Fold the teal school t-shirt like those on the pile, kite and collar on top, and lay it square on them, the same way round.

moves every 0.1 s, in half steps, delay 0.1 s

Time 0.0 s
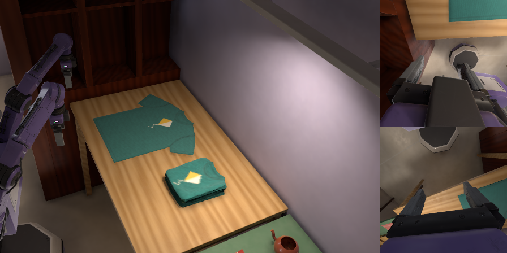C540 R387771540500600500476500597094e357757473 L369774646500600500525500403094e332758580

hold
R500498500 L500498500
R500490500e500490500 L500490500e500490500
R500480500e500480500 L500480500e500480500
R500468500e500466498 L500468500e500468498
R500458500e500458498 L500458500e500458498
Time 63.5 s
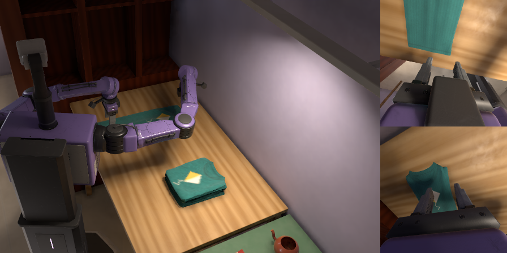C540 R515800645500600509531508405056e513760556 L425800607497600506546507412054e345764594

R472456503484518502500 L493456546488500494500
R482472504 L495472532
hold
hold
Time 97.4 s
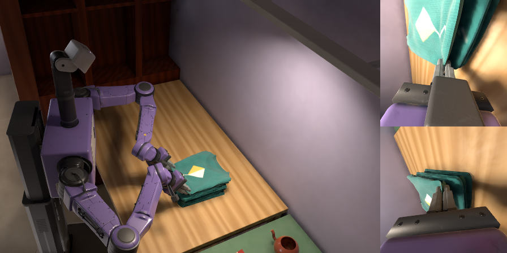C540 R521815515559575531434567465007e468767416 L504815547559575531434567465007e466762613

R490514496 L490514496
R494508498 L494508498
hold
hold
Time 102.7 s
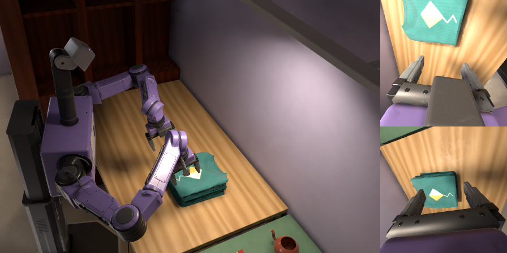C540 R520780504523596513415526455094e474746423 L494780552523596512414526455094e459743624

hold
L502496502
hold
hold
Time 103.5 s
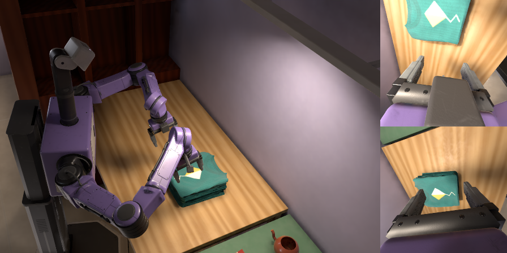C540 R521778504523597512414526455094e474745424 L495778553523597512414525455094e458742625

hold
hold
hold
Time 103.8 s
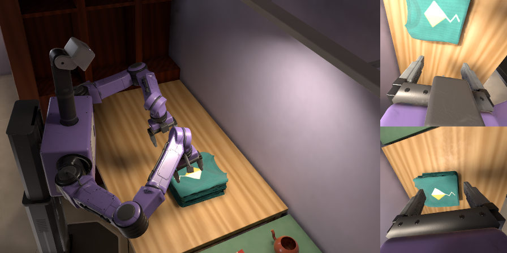C540 R521778504523597512414526455094e474745424 L495778553523597512414526455094e458742625

hold
hold
hold
L500500500
done
